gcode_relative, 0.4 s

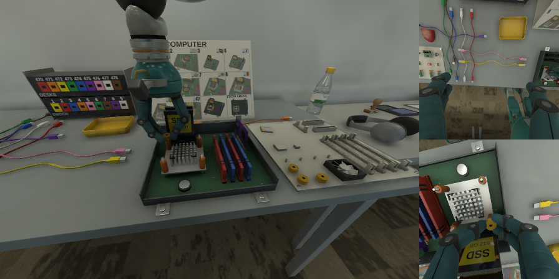R 484 44 72, 1 0 -100, 15 99 0, 8, tips 0 -13 145, 12 12 146, -12 13 146. L 511 371 313, 0 1 -100, 0 -100 -1, 126, tips 0 75 145, 12 -74 147, -12 -74 147. Base. Head -8 33. Camera 196 -13 236, 83 -12 -54, -14 -99 0

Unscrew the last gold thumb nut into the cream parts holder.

T1 G91 G1 X1.0 Y0.1 Z0.1 A-0.4 B0.2 C31.7 S0.0
T1 M100 (thumb) 0.0 -14.9 7.0
T1 M100 (index) 0.0 10.7 4.5
T1 M100 (middle) 0.0 11.4 4.5
